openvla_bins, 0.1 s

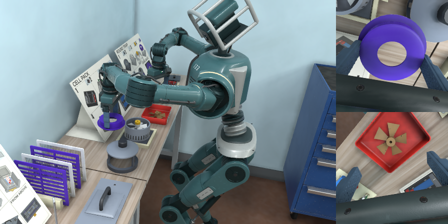R -54 -108 1614, -7 89 46, -67 30 -68, 110. L -232 27 1320, -7 88 46, -17 45 -88, 96. Base. Camera 807, 7 -88 -47

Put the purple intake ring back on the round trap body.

128 128 128 128 128 128 255 141 123 140 130 103 115 200 128 128 128
